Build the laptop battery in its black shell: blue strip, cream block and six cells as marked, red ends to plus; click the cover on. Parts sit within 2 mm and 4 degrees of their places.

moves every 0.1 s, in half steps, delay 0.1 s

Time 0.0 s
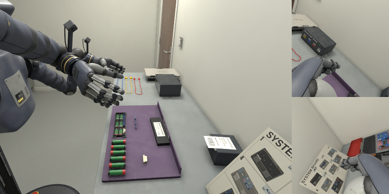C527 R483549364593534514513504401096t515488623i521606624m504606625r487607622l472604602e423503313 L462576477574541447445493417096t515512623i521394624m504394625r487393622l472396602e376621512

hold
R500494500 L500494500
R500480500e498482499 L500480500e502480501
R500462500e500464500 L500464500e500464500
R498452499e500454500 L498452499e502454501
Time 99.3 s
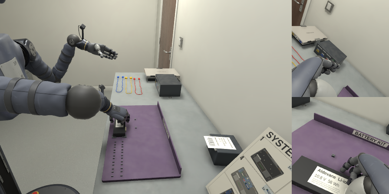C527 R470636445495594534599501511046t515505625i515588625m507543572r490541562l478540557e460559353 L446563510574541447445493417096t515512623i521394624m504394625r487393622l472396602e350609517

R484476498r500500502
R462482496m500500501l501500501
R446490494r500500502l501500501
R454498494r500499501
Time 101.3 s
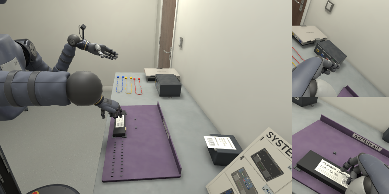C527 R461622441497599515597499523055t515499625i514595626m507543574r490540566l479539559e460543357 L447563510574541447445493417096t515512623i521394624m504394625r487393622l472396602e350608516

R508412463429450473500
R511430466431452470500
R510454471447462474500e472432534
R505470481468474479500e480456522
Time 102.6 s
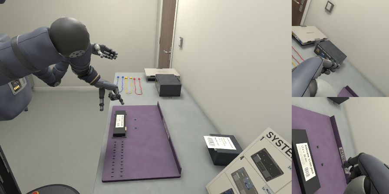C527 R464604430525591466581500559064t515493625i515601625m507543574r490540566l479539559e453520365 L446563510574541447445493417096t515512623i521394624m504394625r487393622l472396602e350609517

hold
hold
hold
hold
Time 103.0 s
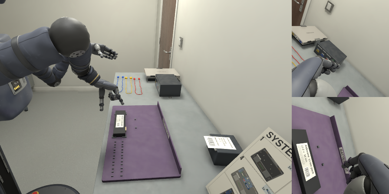C527 R463604430525591466581500559064t515493625i515601625m507543574r490540566l479539559e453520365 L446563510574541447445493417096t515512623i521394624m504394625r487393622l472396602e350609517

hold
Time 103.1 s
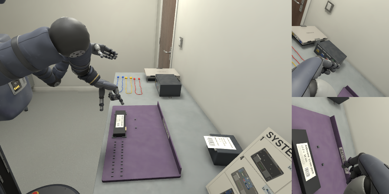C527 R463604430525591466581500559064t515493625i515601625m507543574r490540566l479539559e453520365 L446563510574541447445493417096t515512623i521394624m504394625r487393622l472396602e350609517

hold
R500500500
done
